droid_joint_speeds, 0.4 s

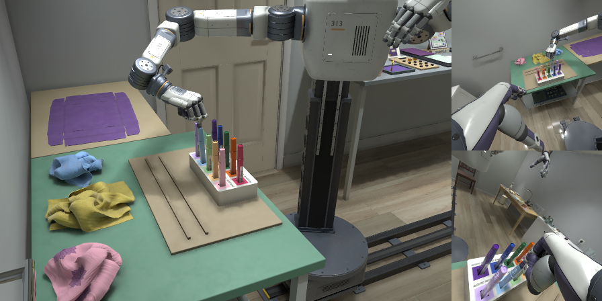R joints 77 91 -94 84 -29 77 85, 404 -459 984, 1 35 -94, 28 90 34, 0, tips 21 44 80, 18 41 122, 6 43 74, -10 40 66, -22 39 59. L joints -34 134 60 113 145 -55 5, 401 79 1253, -31 -16 -94, -60 80 6, 96, tips 15 12 123, 21 -106 124, 4 -106 125, -13 -107 122, -28 -104 102. Torso joints 726. Base. Camera 1503 -284 1456, -89 -8 -45, -9 100 0

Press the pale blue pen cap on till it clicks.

[0.02, 0.01, 0.04, 0.02, -0.02, 0.02, 0.06, 1.00, 0.000, 0.000, 0.000, -0.004, 0.024, 0.011, 0.000, 0.000, 0.000, 0.000, 0.000, 0.000, 0.000, 0.000, 0.000, -0.01, 0.01, 0.00, -0.01, 0.00, 0.01, 0.00, 0.00, 0.000, 0.000, 0.000, 0.000, 0.000, 0.000, 0.000, 0.000, 0.000, 0.000, 0.000, 0.000, 0.000, 0.000, 0.000, 0.002, 0.000, 0.000, 0.000]
